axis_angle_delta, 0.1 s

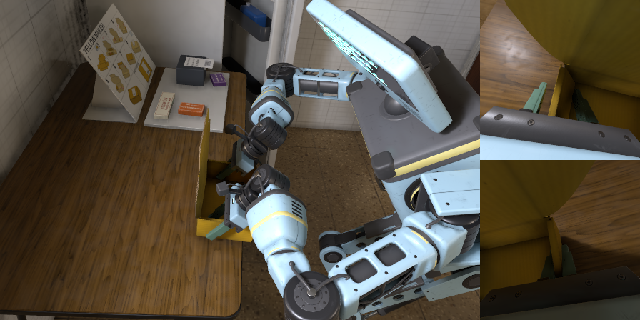R 551 -92 779, 61 0 -79, 0 -100 0, 9. L 561 121 790, 62 3 -79, 3 -100 -2, 51. Base. Camera 533 767 1577, -3 -76 -65, -100 -3 8

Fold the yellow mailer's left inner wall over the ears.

right position: -0.1 0.0 -0.2; rotation: 0.10 -0.64 0.76 0.9; gripper: 0.5
left position: 0.3 0.2 -0.7; rotation: 0.88 -0.48 0.05 0.3; gripper: 5.0
base: 0.0 0.0 0.0
